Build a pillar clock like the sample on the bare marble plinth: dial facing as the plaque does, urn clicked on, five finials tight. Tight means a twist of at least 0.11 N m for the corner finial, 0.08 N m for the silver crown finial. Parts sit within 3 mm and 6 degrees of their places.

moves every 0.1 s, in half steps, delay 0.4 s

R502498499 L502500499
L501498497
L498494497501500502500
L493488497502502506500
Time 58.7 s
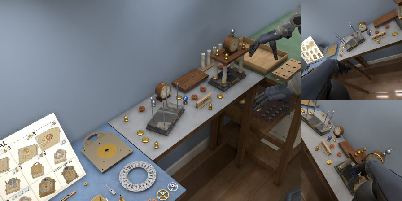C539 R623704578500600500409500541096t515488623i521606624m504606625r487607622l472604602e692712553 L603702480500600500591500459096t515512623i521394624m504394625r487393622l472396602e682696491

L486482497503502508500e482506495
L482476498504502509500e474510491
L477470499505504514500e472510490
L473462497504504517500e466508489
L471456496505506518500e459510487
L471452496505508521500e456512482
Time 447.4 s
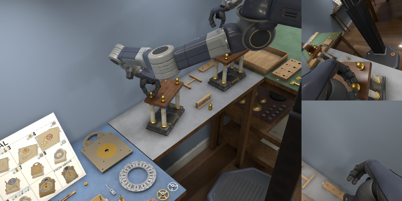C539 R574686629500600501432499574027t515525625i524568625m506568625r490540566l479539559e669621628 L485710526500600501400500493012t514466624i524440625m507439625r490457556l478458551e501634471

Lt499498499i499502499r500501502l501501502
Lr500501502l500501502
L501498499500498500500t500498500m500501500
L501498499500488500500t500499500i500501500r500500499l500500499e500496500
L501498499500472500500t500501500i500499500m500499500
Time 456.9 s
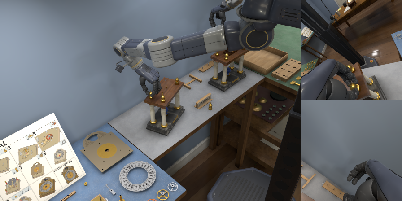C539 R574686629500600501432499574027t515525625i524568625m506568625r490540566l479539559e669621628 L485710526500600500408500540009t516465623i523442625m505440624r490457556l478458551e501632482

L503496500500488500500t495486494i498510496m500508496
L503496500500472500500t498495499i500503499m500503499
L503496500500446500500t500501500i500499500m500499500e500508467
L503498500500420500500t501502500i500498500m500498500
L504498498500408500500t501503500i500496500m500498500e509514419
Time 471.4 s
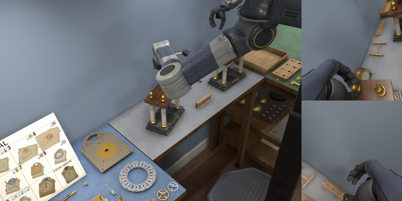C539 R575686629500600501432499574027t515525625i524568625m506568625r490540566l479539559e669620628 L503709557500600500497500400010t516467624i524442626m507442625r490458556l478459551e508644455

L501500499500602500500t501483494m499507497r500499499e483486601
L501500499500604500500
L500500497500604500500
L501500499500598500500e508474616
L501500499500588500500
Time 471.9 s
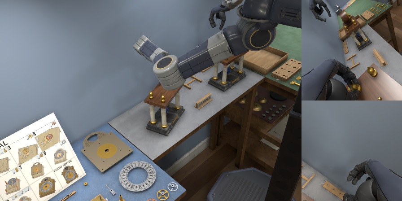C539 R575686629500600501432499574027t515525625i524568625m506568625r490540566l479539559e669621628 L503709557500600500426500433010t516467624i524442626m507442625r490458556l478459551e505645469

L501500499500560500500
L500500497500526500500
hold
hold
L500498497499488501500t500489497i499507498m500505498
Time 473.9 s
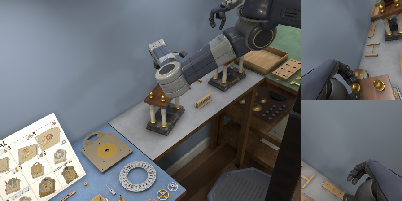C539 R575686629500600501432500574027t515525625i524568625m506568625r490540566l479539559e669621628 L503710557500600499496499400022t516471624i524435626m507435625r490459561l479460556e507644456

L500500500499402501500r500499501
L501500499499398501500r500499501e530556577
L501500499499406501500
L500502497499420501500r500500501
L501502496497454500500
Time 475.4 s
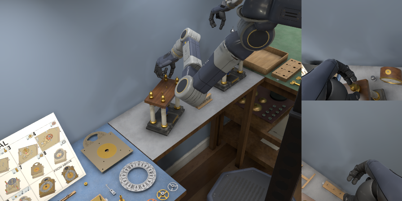C539 R575686629500600501432500574027t515525625i524568625m506568625r490540566l479539559e669621628 L503709558500600500599500484022t515471624i523434626m507435625r490460566l479461560e524672475

L500498497500542500500t501489497i499505499m499505498r500500497l501500497
L500500497501576499500t501487496i499507498m499506498e484476428
L498500496501598499500t501487496m500506498r500500497
L498498496503604500500r500500497l501500498e466438425
L498500496503598500500t499487496l500500498
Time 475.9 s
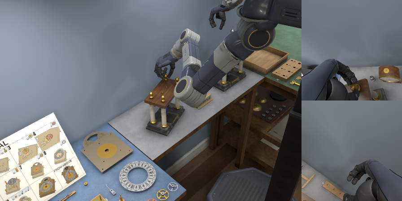C539 R575686630500600501432500574027t515525625i524568625m506568625r490540566l479539559e669621628 L503709558500600499596500473014t516468624i523439625m507438625r490460565l479461559e523671473

L498500496501586499500r500500497l500500498
L498500496500578500500t499488496r500500497l500500498
L497500497500576500500
L497498497501574499500t498490497r500499498l500499498
L496500499501574499500
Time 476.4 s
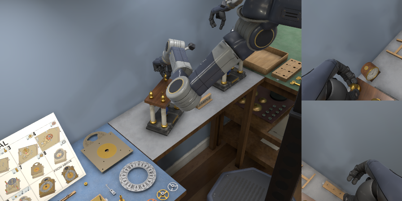C539 R575686629500600501432499574027t515525625i524568625m506568625r490540566l479539559e669620628 L503709557500600499540499408011t517466623i523441625m507439624r490460561l479461555e516658455

L497500500501582499500
L499498499501590499500t498491497m499505498r499499499l500499499
L497500500501596499500t497491497i499504498
L497500500500600500500r500499499l500499499e482480600
L500498500500604500500r500498499l500499499
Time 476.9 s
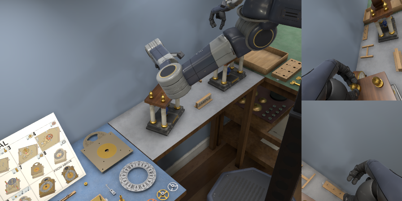C539 R575686629500600501432499574027t515525625i524568625m506568625r490540566l479539559e669621628 L503709557500600499469499405011t517466624i523441625m507439625r490460558l479460552e508646457

L500498500500604500500t498490497i499506499
L501498501501598499500t498489497m500506498e506470614
L501498501500588500500i499507498
L501498501500556500500
L503498500499522499500t497492497i500505498m500505498
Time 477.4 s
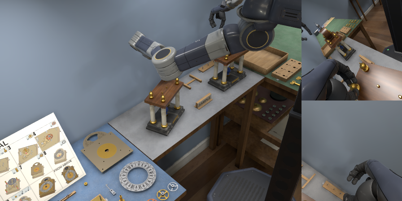C539 R575686629500600501432500574027t515525625i524568625m506568625r490540566l479539559e669621628 L503709557500600500405500468011t516466623i523440625m506439625r490458556l478458551e504644480

Lt497494498i500504499m500504499
Lt496495498
Lt497495498i499503499m500503499
L503498500500490500500t499498499i500501499m500502499
L501498499500478500500t501500500i500499500m500500499
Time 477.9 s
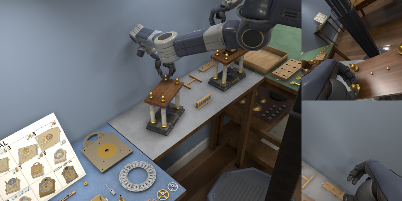C539 R575686629500600501432500574027t515525625i524568625m506568625r490540566l479539559e669621628 L502709557501600500402501520011t516466624i524441625m506439625r490457556l478458551e506639500

L501500499501448501500t501501500i500498500m500498500e488510448
L501500499500416503500t501502500i500497500m500498500
L501500496500400500500t500502500m500498500
L501498496501396499500e504528389
L501498496501396499500
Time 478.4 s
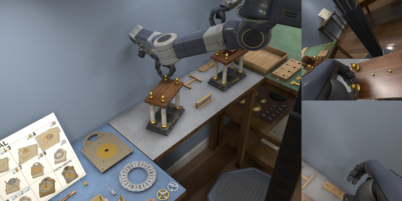C539 R575686630500600501432500574027t515525625i524568625m506568625r490540566l479539559e669621628 L502709557500600500400500507014t516467624i524439625m506438625r490457556l478458551e506640498

L503498497500398500500e517514402
L504498498501404501500
L501500499501414501500
L504500498500420500500e517510458
L504500498500422500500i500499500r500500501l500500501e533544473
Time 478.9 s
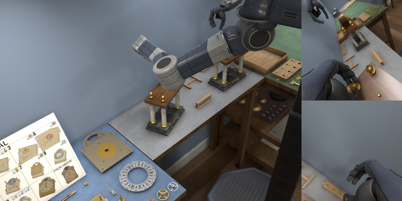C539 R575686629500600501432500574027t515525625i524568625m506568625r490540566l479539559e669621628 L502710557500600499436499423018t516469624i524437625m506436625r490457556l478458551e506646470

L503500500501422499500r500501501l500501501e540562486
L501498499500418500500t500501500r500501502l500501501
L501498499499412501500t499502500r500502506l501501503
L500498500499406501500l501502506
L500500500499400501500t499501501r500501503
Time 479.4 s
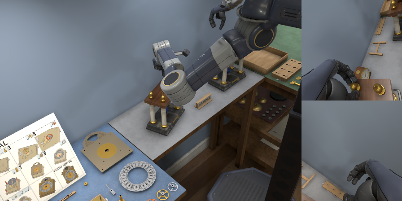C539 R575686629500600501432500574027t515525625i524568625m506568625r490540566l479539559e669621628 L503710557500600499511499401018t516469624i524436625m506436625r490457556l478458551e511651454

L499502499499400501500t500501501m500499501r500500502l500500503
L500502497499406501500r500500502l500500502e518530584
L501502496497426500500
L503502494497462500500r500500502
L503502494497488500500r500500502l501500501
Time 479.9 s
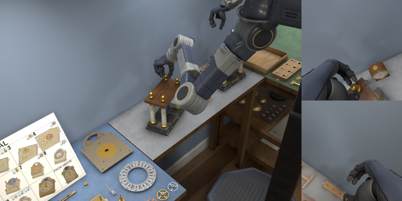C539 R575686629500600501432500574027t515525625i524568625m506568625r490540566l479539559e669621628 L503709558501600501583500444021t515471624i524436625m506436625r490460562l478461557e523669462

hold
hold
hold
hold
hold
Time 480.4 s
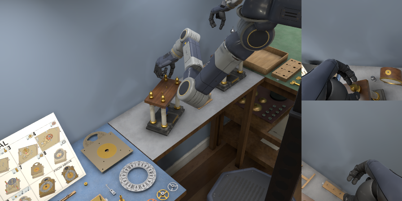C539 R575686630500600501432500574027t515525625i524568625m506568625r490540566l479539559e669621628 L503709557500600501599500485022t515472625i524436625m506435626r490460565l479461559e526673475

L501500496
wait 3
L501500499500502500500t500498500i499501501m500502500
L500498500500506500500t500494499i499501500m500503499
L501498499500512500500t500496500i500502500m500504500
L501498499500524500500t500496499i500503499m500502499
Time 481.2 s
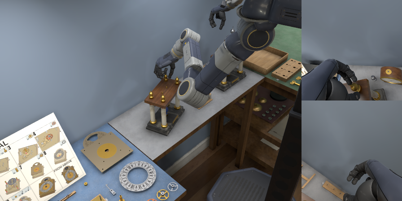C539 R575686629500600501432500574027t515525625i524568625m506568625r490540566l479539559e669621628 L503709557500600500599500485022t515472625i524436625m506435626r490460566l479461559e526673475

L500498497500556500500t501491497i500505499m500504498r500500498l500500498e491486448
L498498496500588500500t501486495i499507498m500506497r500500497
L500498494503602500500t501488496i499505499m500505498l501500497e471454416
L498498496503602500500t500487496m500505498r500500497
L498498496501596499500t499488496i499504498r500500497l501500498
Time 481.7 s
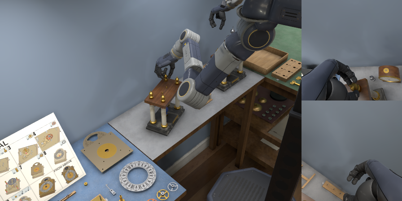C539 R575686630500600501432500574027t515525625i524568625m506568625r490540566l479539559e669621628 L503709557501600499597499474015t515468625i524438625m506438625r490460566l479461559e526673473

L497498497501588499500t499487496i499506498m500506498l500500498
L497498497501582499500t499488496r500500497l500500498
L497498497500578500500
L497498497501576501500t498489496r500499497l500499498
L497498497501582499500
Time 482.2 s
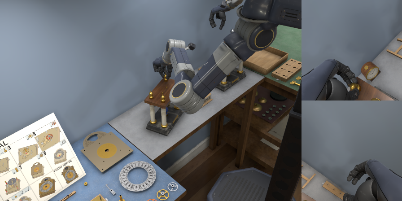C539 R575686629500600501432499574027t515525625i524568625m506568625r490540566l479539559e669621628 L503710557500600499540499408011t517465623i523440625m506439624r490460562l479461556e517660455

L499498499501590499500t497490497i499505498m500505498l500499498
L497498500501598499500r499499498e478484583
L499498499501602499500t497491497l500499499
L500498500500604500500i499505499r500499499l500499499
L500498500500604500500e490466621
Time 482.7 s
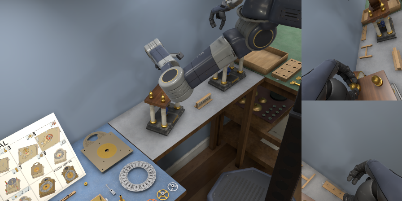C539 R575686629500600501432499574027t515525625i524568625m506568625r490540566l479539559e669621628 L503710557500600499466499406011t517465623i524440625m506439625r490459558l479460553e509650459

L500496500499600499500
L501496501499590499500
L503496500500564500500t498493497r499499499
L503496500500528500500t498493498i499504498m500505498
Lt498493498
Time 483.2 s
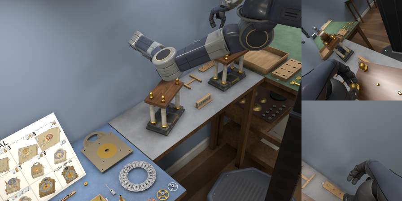C539 R574686629500600501432500574027t515525625i524568625m506568625r490540566l479539559e669621628 L502710557500600500404500474011t516465624i524440625m506439625r490458556l478458551e505644485

Lt498492498
Lt498491497i499505499
L501496499500494500500t499496498i500502499m500503499
L503498497500482500500t500501500i500500499m500499500
L503498497500454500500t500502500i500498500m500499500e490508458
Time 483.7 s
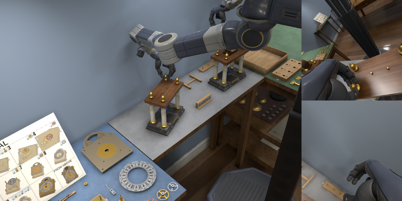C539 R575686629500600501432500574027t515525625i524568625m506568625r490540566l479539559e669621628 L502710557501600500402501520011t516466624i523440625m506439625r490457556l478458551e507640499

L503498497500422500500t500502500i500498500m500498500
L501500496500402500500e493526396
L500500494500396500500i500499500
L500498494501396501500
L503498497501396501500e520522399
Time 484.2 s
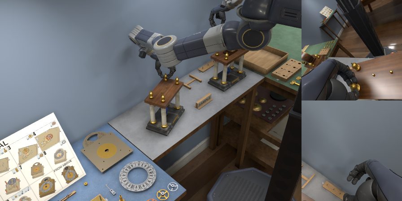C539 R575686630500600501432500574027t515525625i524568625m506568625r490540566l479539559e669620628 L503710557500600500400500502014t516467624i524439624m506438625r490457556l478458551e506641494

L504498498500402500500
L503500497500410500500
L504502498500414500500e533536455
L503500500500414500500e548562471
L500498500501416501500t500501500r500500501l500500501
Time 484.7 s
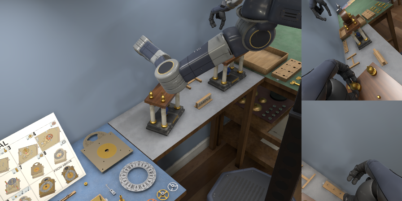C539 R575686629500600501432500574027t515525625i524568625m506568625r490540566l479539559e669621628 L502710557500600499441499419017t515468623i524436625m506436625r490457556l478458551e507649465

L501498499501414501500t500502500m500499500r500501504l500502504
L501500499500408500500
L500500500499402501500i500499500r500500504l500500503
L501500499499398501500t500501501i500499501r500500503l500500503
L501500499497402500500t500501501r500500503e525540580
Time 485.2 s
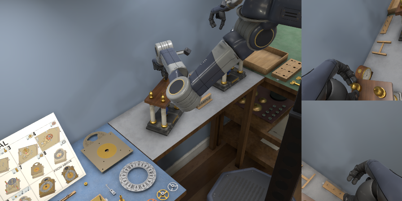C539 R575686629500600501432500574027t515525625i524568625m506568625r490540566l479539559e669620628 L503710557500600500520500402017t515469623i524437625m506436625r490457556l478458551e517659454

L503502497497410500500
L501502496497432500500r500500502l501500501
L503502494497468500500r500500502l501500501
Ll501500501
Li500499500l500500501
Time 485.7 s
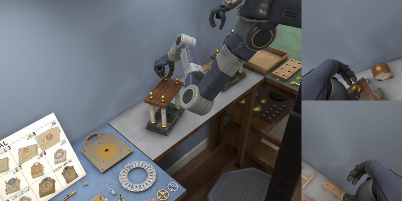C539 R575686629500600501432500574027t515525625i524568625m506568625r490540566l479539559e669621628 L503709557501600501589500455021t515471624i524435625m506435625r490458562l478460557e528674467

Lr500501501
Ll500501501
Lt500496500i500504500m500503500r500501502l501501501
L500500500t500496499i500503499m500501500r500501501
L503502500500504500500t501491498i499505499m500503499r500500499l501500499
